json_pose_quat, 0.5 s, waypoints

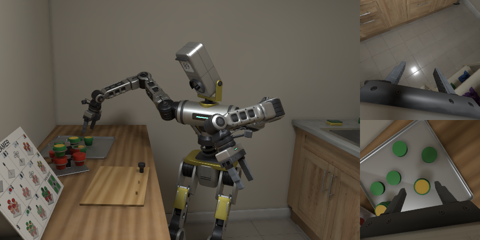R 122 -690 102, 4 -34 -94, -99 -11 0, 74. L 572 298 179, 11 58 -81, 98 -19 0, 72. Base. Camera 1516 439 607, -90 -36 -24, -38 92 4
{"right": {"position": [0.122, -0.690, 0.102], "rotation": [0.115, 0.733, -0.657, 0.130], "gripper": 0.074}, "left": {"position": [0.572, 0.298, 0.179], "rotation": [0.197, -0.734, -0.605, -0.238], "gripper": 0.072}, "base": [0.000, 0.000, 0.000]}

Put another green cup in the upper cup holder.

{"right": {"position": [0.119, -0.690, 0.053], "rotation": [0.118, 0.732, -0.659, 0.127]}}
